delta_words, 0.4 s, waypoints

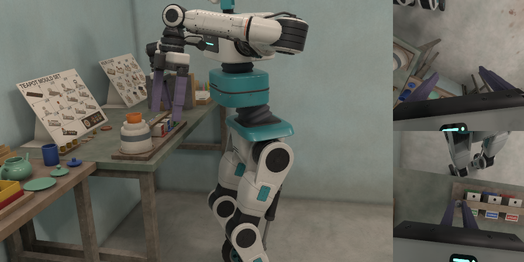R -152 402 1763, 17 98 -5, -27 0 -96, 22. L -103 263 1079, -18 98 -10, 49 0 -87, 128. Base. Camera 496, -2 29 96, 100 6 0

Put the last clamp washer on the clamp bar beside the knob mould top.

R down 4 tipaway 0 open 11 B500500500
